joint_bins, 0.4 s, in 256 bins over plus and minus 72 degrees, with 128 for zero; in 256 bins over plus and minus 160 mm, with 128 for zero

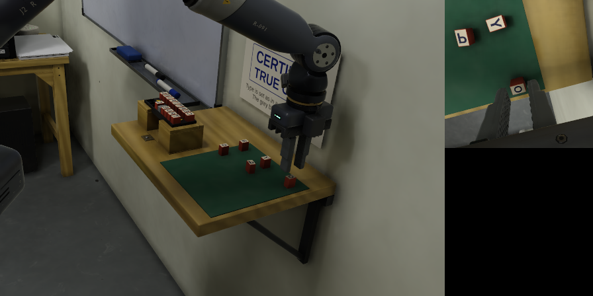R joints 69 64 50 0 66 -106, 274 -570 881, 0 0 -100, 60 -80 0, 23. Torso joints 528. Base. Camera -500 -464 1304, 88 3 -47, 9 -99 9

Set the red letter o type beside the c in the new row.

128 131 129 128 124 128 54 128 128 128 128
